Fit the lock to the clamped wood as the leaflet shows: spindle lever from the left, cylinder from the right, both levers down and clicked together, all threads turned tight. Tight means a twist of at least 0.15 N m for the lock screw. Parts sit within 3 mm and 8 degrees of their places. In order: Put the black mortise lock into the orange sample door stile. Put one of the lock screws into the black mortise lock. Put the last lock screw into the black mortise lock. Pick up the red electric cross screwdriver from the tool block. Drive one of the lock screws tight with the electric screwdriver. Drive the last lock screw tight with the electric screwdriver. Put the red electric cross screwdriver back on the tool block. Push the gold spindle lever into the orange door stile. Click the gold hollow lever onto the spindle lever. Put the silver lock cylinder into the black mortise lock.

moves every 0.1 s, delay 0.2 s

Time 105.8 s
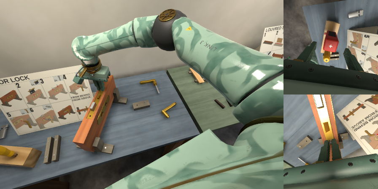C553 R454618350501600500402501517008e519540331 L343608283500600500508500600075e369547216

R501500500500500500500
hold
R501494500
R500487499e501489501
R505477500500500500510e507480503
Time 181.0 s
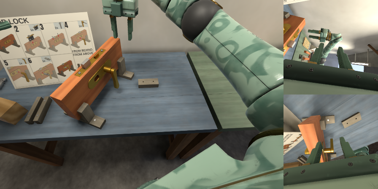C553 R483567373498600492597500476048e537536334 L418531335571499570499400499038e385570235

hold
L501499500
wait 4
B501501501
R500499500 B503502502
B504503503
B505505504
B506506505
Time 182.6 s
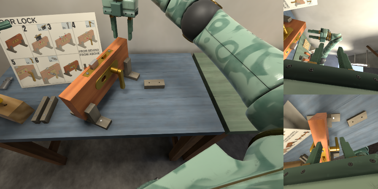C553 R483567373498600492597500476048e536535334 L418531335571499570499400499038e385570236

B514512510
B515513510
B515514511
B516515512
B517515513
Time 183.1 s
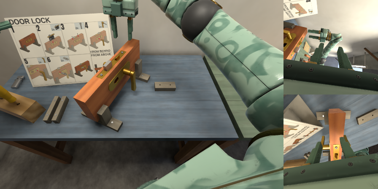C553 R483567373498600491597500476048e537535333 L418531335571499570499400499038e385570236

B518516513
B519516513
B519517514
B519518515
B520518514
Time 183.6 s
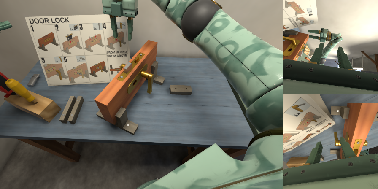C553 R483567373498600491597500476048e537535334 L418531335571499570499400499038e385570236

B521518515
B521519515
B521519515
B521519516
B522520516
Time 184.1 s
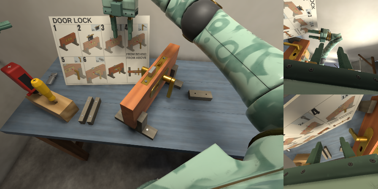C553 R483567373498600491597500476048e536535333 L418531335571499570499400500038e385570235

B522520516
B522519516
B521519516
B521519515
B521519515
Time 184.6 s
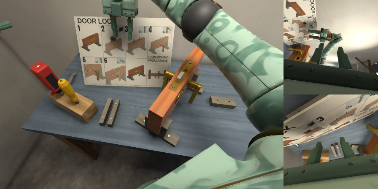C553 R483567373498600491597500476048e537535333 L418531335571499570499400499038e386570236

B521519515
B521518515
B520518515
B519518514
B518517513
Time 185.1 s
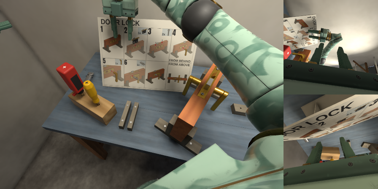C553 R483567373498600491597500476048e537535333 L418531335571499570499400499038e386570236

B518516513
B517515513
B516514512
B516514511
B515513510
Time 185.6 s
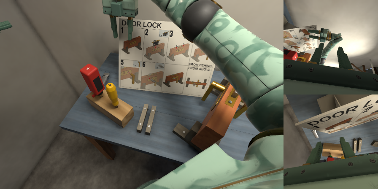C553 R483567373498600491597500476048e537535333 L418531335571499570499400499038e385570235

B513512510
B512511509
B511510508
B510509507
B509508506
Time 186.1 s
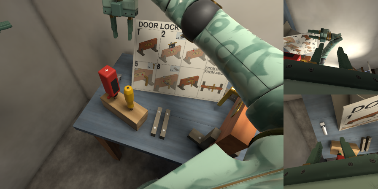C553 R483567373498600491597500476048e537535334 L418531335571499570499400499038e385570236

B508507506
B507506505
B505504504
B504503503
B503502502
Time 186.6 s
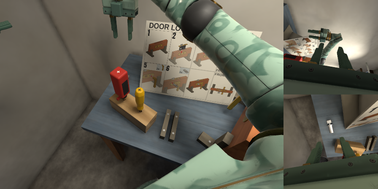C553 R483567373498600491597500476048e536535334 L418531335571499570499400499038e385570236

hold
hold
hold
R501507499
R501518499
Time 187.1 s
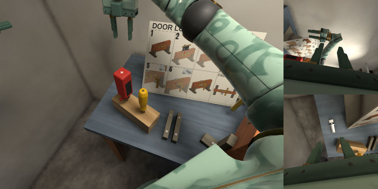C553 R483567373498600491597500476048e537535333 L418531335571499570499400499038e386570236

R502534500
R503547500
R504556499500501500500
R503558499
R503556499
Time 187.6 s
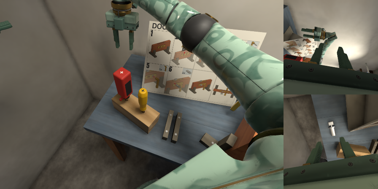C553 R483581373498600491597500476048e539545334 L418531335571499570499400499038e385570236

R503552499
R502539499
R501524499
R501511499
hold
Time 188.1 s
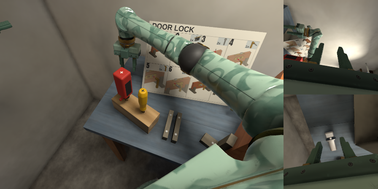C553 R485609373498600491597500476048e540562330 L418531335571499570499400500038e385570235

hold
hold
R499504500501500500497
R498510500501500500496
R498517500
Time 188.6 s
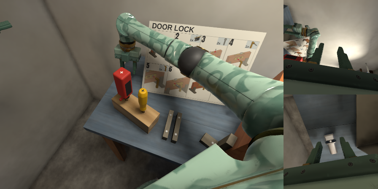C553 R485612373498600491597500476048e540563330 L418531335571499570499400499038e385570236

R499520500
R500517499
R500511499
R500505500
R500501500
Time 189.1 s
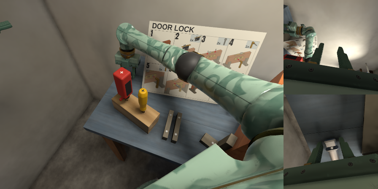C553 R484621373498600492597500476044e538566328 L418531335571499570499400499038e385570236

hold
R500500499500500500460
R501499499500500500460
R500499499500500500460
R500500500500500501490
R500500500500500501490
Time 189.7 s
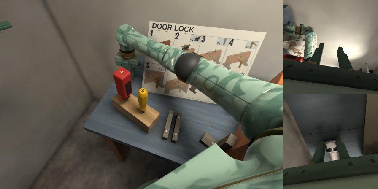C553 R484622373498600492597500476031e538567328 L418531335571499570499400499038e385570236

R500500500500500500490
hold
hold
hold
hold
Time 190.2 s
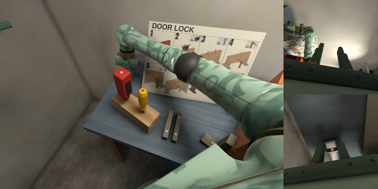C553 R484622373498600492597500476032e538567328 L418531335571499570499400499038e385570236

R501491500
R500482497500501500500
R496476486500507500500
R493473472500515500500
R498467465500523500500
R508461464499528500500
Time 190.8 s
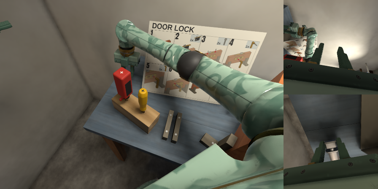C553 R484617372498600492596500474032e541566328 L418531335571499570499400499038e385570235

R523457473498530499500
R535454484498529499500
R540452490498528500500
R541452491498527500500
R540452491498527500500
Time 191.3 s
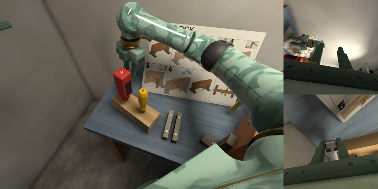C553 R491596355494600497571502429032e560558333 L418531335571499570499400499038e385570236

R540452491499527500500
R539453491499527500500
R536456491499525500500
R527467493499519500500
R517479496499512500500
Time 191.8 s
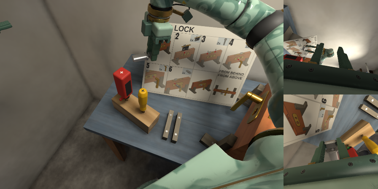C553 R512571350492600500527502404032e583538331 L418531335571499570499400499038e385570236

R509489499499506500500
hold
hold
hold
B500500498
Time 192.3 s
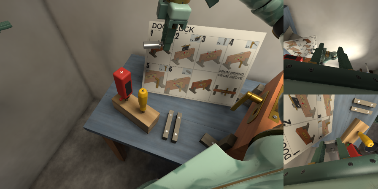C553 R521562348492600500507501400032e590531327 L418531335571499570499400499038e385570236

B498501490
B496501479
B495502469
B493503459
R500499499 B492503449
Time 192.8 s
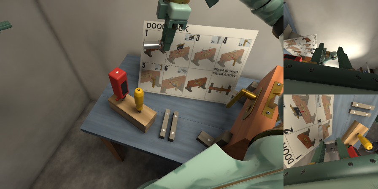C553 R521562348492600500507501400032e589531329 L418531335571499570499400499038e385570234

B490504441
B489505434
B488505428
B487505424
B487505422
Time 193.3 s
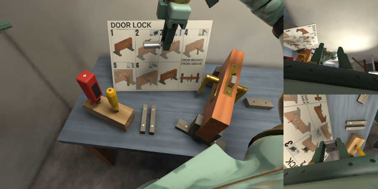C553 R521562348492600500507501400032e590531327 L418531335571499570499400499038e385570236

B487506421
B487506421
B487505424
B488505428
B489505433
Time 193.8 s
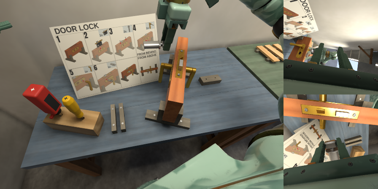C553 R521562348492600500507501400032e590531327 L418531335571499570499400499038e385570236

B490504440
B492503449
B493503457
B494502467
B496501479
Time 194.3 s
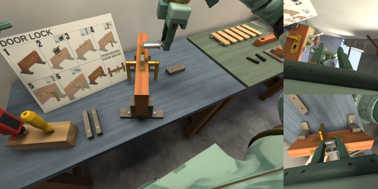C553 R521562348491600500507501400032e590531327 L418531335571499570499400499038e385570236

B498501490
hold
hold
hold
hold
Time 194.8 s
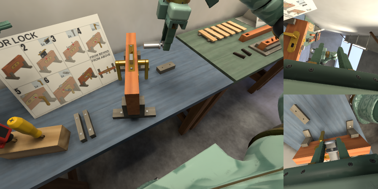C553 R521562348492600500507501400032e590531327 L418531335571499570499400499038e386570236

R505503501
R510509504
R518519509
R522527511
R515535507
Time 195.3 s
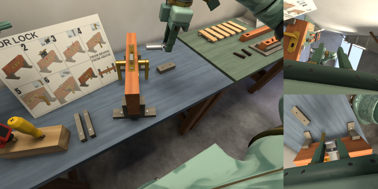C553 R524565350492600500507501400032e592532327 L418531335571499570499400499038e385570236

R503540501
R488538493
R478531488
R479521488
R486512492
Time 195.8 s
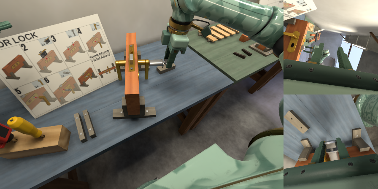C553 R525584351492600500507501400032e596542324 L418531335571499570499400499038e385570236

R494504496
hold
R500499499
hold
hold
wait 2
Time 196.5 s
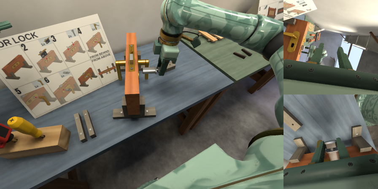C553 R520589348492600500507501400032e592546326 L418531335571499570499400499038e385570236

R501498500
hold
R501499499
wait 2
R497501499500501500500
R493503499501502500500
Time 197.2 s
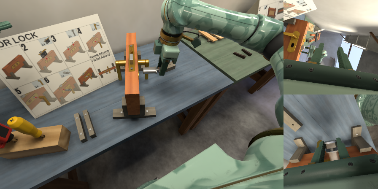C553 R521589348492600500507501400032e593546325 L418531335571499570499400499038e385570236

R489503498
R486501498500500501500
R485499499
R485499498
R484499498
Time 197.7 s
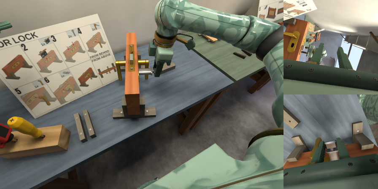C553 R515591348491600501506501400032e589546327 L418531335571499570499400499038e385570236

R483499498
R483499498
R485499498
R488499498
R491499498
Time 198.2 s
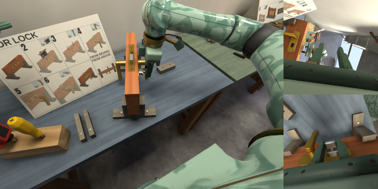C553 R506591347491600501506502400032e581547330 L418531335571499570499400499038e385570236

hold
R498499498
hold
hold
R498500498499500500515
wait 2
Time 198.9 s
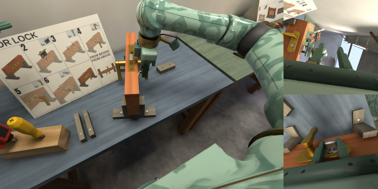C553 R504591347492600502506502400032e578547332 L418531335571499570499400499038e385570236

hold
R501495500
R502487499
R504478499
R506471499
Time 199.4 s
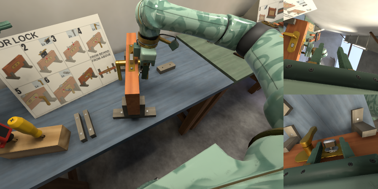C553 R503590347492600500506501400047e577547332 L418531335571499570499400499038e385570236

R514466501
R525463502
R527468501500500500500
R520477500
R511487500
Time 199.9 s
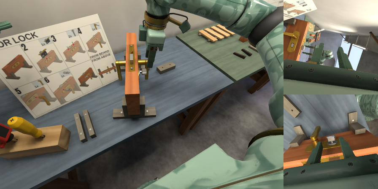C553 R510575347492600501506501400047e582537331 L418531335571499570499400499038e385570236

R505495500
hold
hold
hold
hold
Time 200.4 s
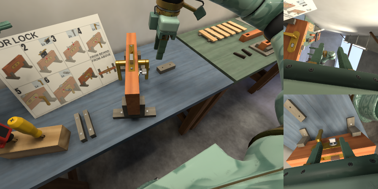C553 R515568347492600501506501400047e587534329 L418531335571499570499400499038e385570236

hold
hold
hold
hold
hold
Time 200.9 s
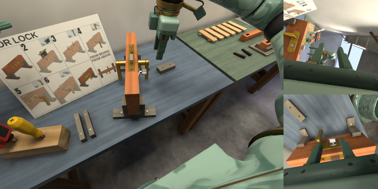C553 R515568347492600501506501400047e587534329 L418531335571499570499400499038e385570236

hold
hold
hold
hold
hold
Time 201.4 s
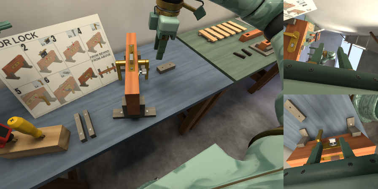C553 R515568347492600501506501400047e587534329 L418531335571499570499400499038e385570236

done
